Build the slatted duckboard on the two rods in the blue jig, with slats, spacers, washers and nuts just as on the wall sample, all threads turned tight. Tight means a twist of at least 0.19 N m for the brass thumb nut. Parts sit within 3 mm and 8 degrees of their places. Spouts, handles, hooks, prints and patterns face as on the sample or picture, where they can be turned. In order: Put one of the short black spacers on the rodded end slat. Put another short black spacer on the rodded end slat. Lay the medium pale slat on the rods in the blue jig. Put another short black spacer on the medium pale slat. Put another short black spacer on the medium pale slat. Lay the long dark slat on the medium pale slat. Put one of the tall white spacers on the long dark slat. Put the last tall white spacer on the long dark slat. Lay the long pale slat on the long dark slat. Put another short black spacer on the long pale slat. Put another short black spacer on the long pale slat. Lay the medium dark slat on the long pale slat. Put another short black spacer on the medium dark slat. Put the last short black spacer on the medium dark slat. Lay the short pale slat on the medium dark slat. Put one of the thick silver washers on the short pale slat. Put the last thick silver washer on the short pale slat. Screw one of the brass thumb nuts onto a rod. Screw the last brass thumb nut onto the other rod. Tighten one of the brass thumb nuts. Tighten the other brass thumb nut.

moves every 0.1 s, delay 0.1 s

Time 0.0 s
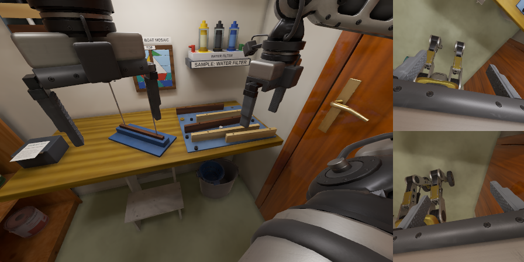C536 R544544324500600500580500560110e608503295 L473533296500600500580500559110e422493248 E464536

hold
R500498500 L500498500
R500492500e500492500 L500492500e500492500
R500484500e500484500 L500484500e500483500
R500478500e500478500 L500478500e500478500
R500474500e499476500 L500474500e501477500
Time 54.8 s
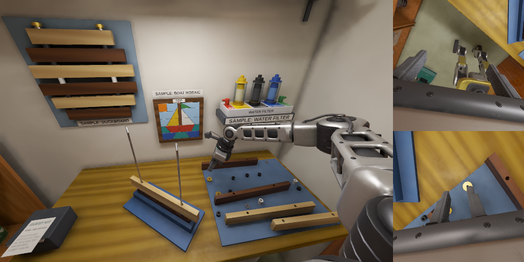C528 R525617372460591509527503596031e596542317 L420536258500600500585500553110e388508200 E468529

R549509511504493511500
R548509510505493511500
R540517508504494510500
R527530506503496507500
R513534503
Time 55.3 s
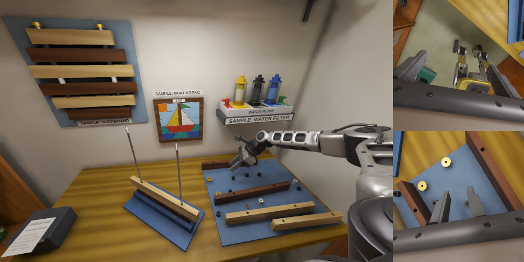C528 R549624377442581510517500599031e601546312 L420536258500600500585500553110e387508200 E468529

R504528501
R500516500
R499507500500500500500
hold
R500500500
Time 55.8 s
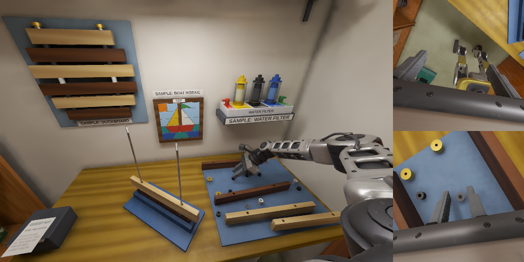C528 R551634378441580510516500599031e598550314 L420536258500600500585500553110e388508200 E468529

hold
R500504500
R500511500
R499515500
R499514500
R500510500
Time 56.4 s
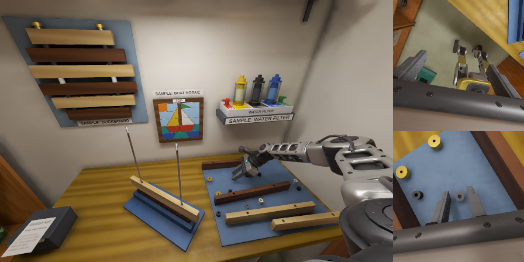C528 R551639378441580509516500599031e596553315 L420536258500600500585500553110e388508200 E468529

hold
hold
hold
R500500500500500500469
hold
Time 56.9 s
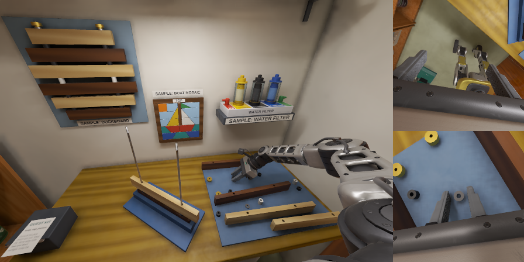C528 R551641378441580510516500599029e596554315 L420536258500600500585500553110e388508200 E468529

hold
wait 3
R500491500
R500480500
R500465500
R497455499500499500500
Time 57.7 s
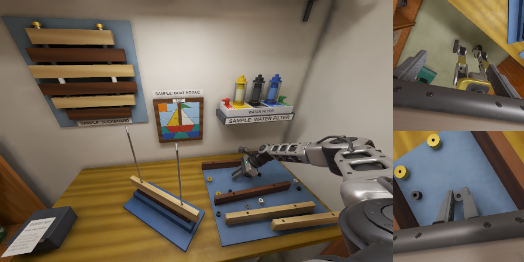C528 R551635377441580510516500599016e599550313 L420536258500600500585500553110e388508200 E468529

R485454496500498500500
R471460492500496501500
R459470489500495501500
R452479487499494500500
R450480486499494500500
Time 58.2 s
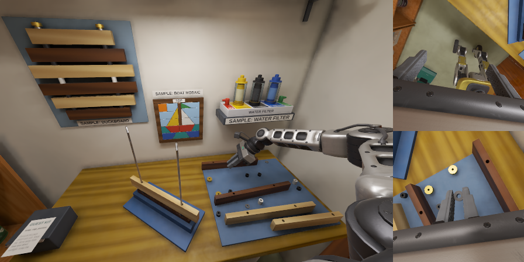C528 R538614374440580506510500599016e602544312 L420536258500600500585500553110e388508200 E468529

R451477487500495500500e489495511
R454472488500495500500
R456468488500495501500
R458466488500495501500
R459465489500495500500
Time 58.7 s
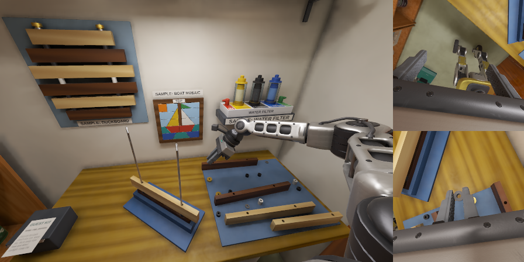C528 R513600367440580500500500600016e596542317 L420536258500600500585500553110e388508200 E468529

R460464489500495500500
R459464489500495500500
R459464489500495500500e475489516
R459464489500495500500e473487516
R460464489500496500500e471488514
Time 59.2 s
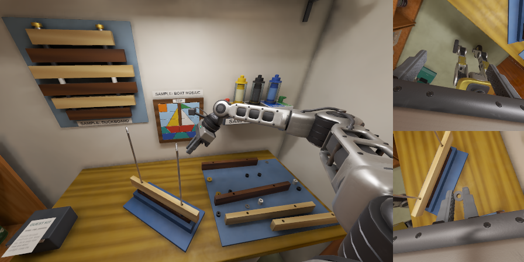C528 R491580361440580495491500600016e583537326 L420536258500600500585500553110e388508200 E468529

R460464488500496501500e469487513
R460464489500495501500
R460464489500495500500
R459464489500495500500
R459463489500496500500
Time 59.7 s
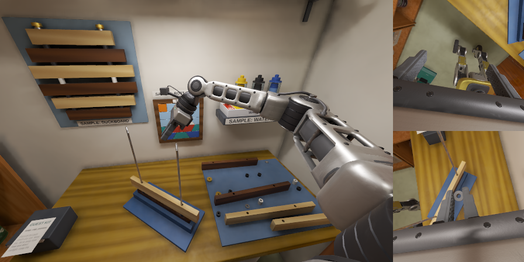C528 R469561354441580490482500598016e564529331 L420536258500600500585500553110e388508199 E468529

R460463489500496501500e458480503
R461466489500496501500e458480500
R464473490500496500500e461484497
R470483492500496500500e467489496
R482498495
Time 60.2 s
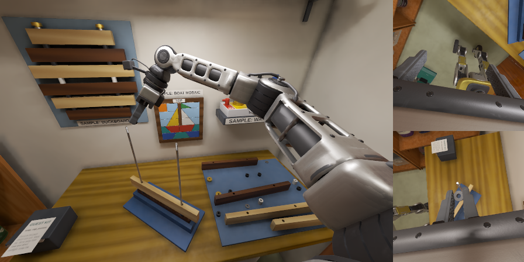C528 R448544349442580485474500597016e543520331 L420536258500600500585500553110e388508200 E468529

R493509498
R499509500
hold
hold
hold
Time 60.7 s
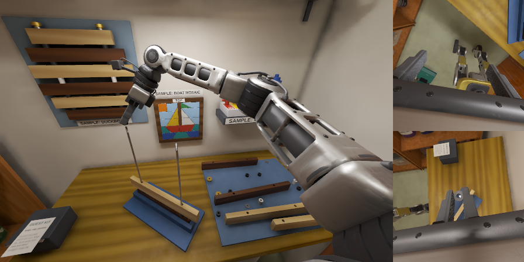C528 R445546348442580484473500596016e542521331 L420536258500600500585500553110e388508200 E468529

R500504500
R499508500
R499511500
R500511500
R501512500
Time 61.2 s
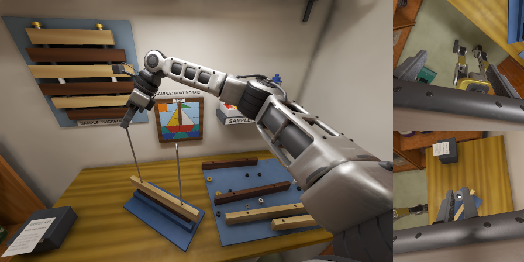C528 R445550347442580484473500596016e542523331 L420536258500600500585500553110e388508200 E468529

R500511501
R500510501
R500509500
hold
hold
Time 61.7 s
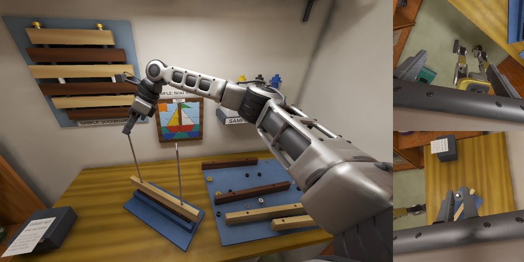C528 R445555348442580484473500596016e543526332 L420536258500600500585500553110e388508200 E468529

hold
R500500500
R500501500
R500508500
R500518500
R500533500e504513502
R500545500e505517502
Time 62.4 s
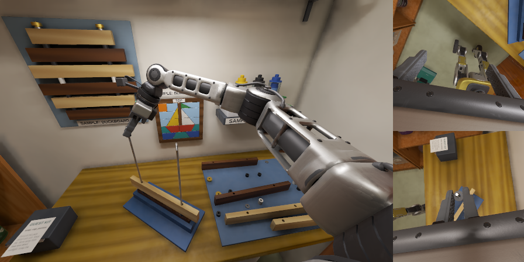C528 R445560348442580484473500596016e544529332 L420536258500600500585500553110e388507200 E468529

R500551500
R500552501
R500552500
R501551500
R500551500e497522498
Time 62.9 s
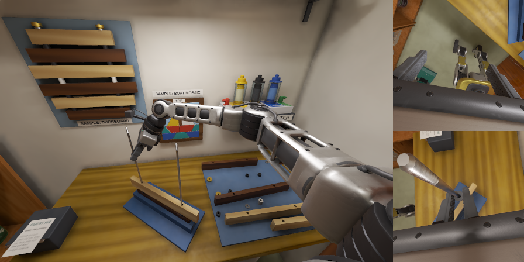C528 R445588348442580484473500596016e545543332 L420536258500600500585500553110e388508199 E468529

R500551500e496522497
R500546500e494520497
R501538500
R501525500
R500515500
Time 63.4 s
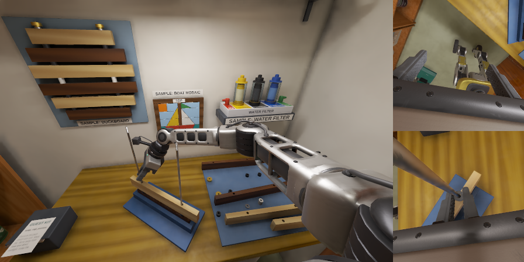C528 R445611347442580484473500596016e543553331 L420536258500600500585500553110e388508200 E468529

R500506500
hold
hold
R500500501500500499515
hold
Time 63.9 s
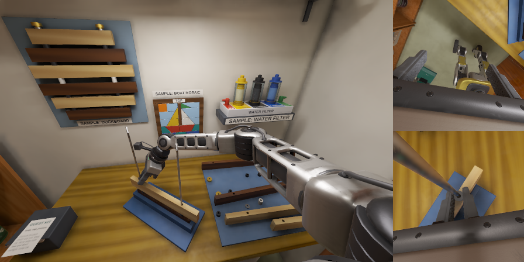C528 R445614348442580484473500596017e542554331 L420536258500600500585500553110e388508200 E468529

hold
hold
R504498501
R510496502
R523494505500499501500
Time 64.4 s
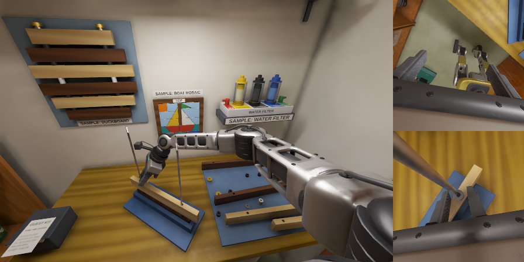C528 R447613348442580484473500596031e544553331 L420536258500600500585500553110e388508200 E468529

R537492507500497501500
R546495506500492500500
R549500501500486500500e533498498
R549505497499483500500
R549507496500482500500
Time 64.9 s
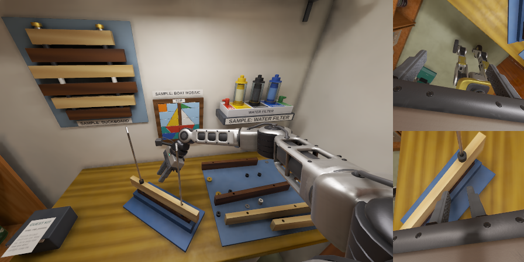C528 R470612350446580474457500590031e562553330 L420536258500600500585500553110e388508200 E468529

R548507496500481499500
R549506496500481499500
R549506497500482500500
R549507497499482500500
R549506497499481500500e515495496
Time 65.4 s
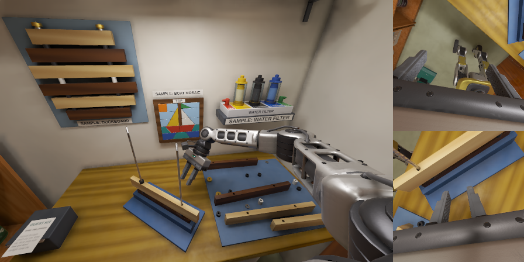C528 R497615348458580457429500570031e574554327 L420536258500600500585500553110e387508200 E468529

R549506497500481500500
R549506497500482500500
R550506497500482499500
R550506498500482499500
R550507498500481500500
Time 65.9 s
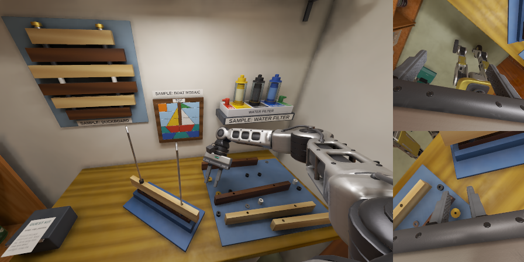C528 R524618347475580445409500542031e582552324 L420536258500600500585500553110e388508200 E468529

R549508499500482500500
R548510501500482500500
R537518507500486500500
R519529517500492499500
R504532520500496499500
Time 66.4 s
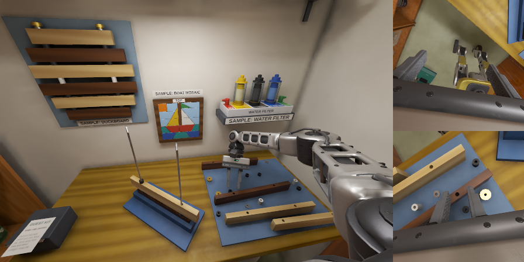C528 R544627350490580440401500517031e581555324 L420536258500600500585500553110e387508200 E468529

R499525516
R498514510
R499506504
hold
hold
